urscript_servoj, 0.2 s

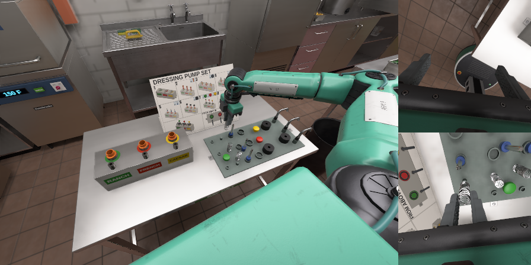R joints 83 68 -93 107 -96 81 -46, 537 -397 135, 1 0 -100, -100 8 -1, 19. L joints 94 78 -84 122 96 -98 60, 449 391 276, 0 0 -100, 26 -97 0, 110. Torso joints 670. Base. Head -27 48. Camera 124 -36 651, 59 -30 -75, -46 -89 0
servoj([1.4400, 1.1913, -1.6159, 1.8696, -1.6745, 1.4125, -0.8022]) # right
rq_move(210) # right
servoj([1.6472, 1.3585, -1.4704, 2.1371, 1.6795, -1.7101, 1.0486]) # left
rq_move(0) # left
set_torso([0.670])
set_base([0.000, 0.000, 0.0000])
set_head([-0.4741, 0.8428])

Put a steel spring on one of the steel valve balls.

servoj([1.5012, 1.1500, -1.5885, 1.8957, -1.6304, 1.4934, -0.7419]) # right
rq_move(216) # right
servoj([1.6492, 1.3570, -1.4690, 2.1341, 1.6822, -1.7133, 1.0475]) # left
set_torso([0.669])
set_base([0.000, 0.000, 0.0002])
set_head([-0.4723, 0.8430])
